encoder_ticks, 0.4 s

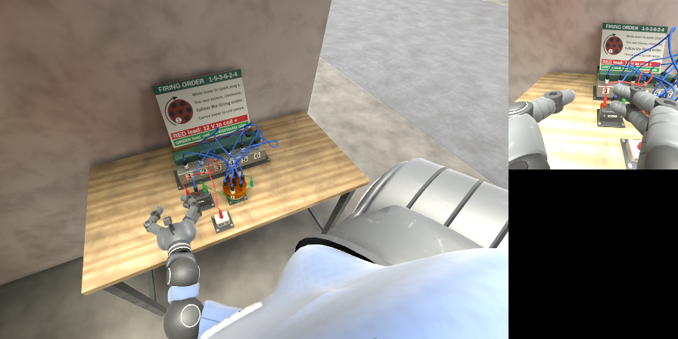R joints -13 3 -45 129 68 -20 61, 593 -81 241, 93 -25 -25, -26 -96 -1, 60, tips 0 -42 168, 15 41 169, -15 41 169. Torso joints 938. Base. Head -38 50. Camera 112 -51 900, 51 -40 -76, -62 -78 0
1900,2081,1531,3516,2816,1815,2741,60,0,-42,168,15,41,169,-15,41,169,938,0,0,2048,1612,2614

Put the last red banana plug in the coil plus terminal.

done
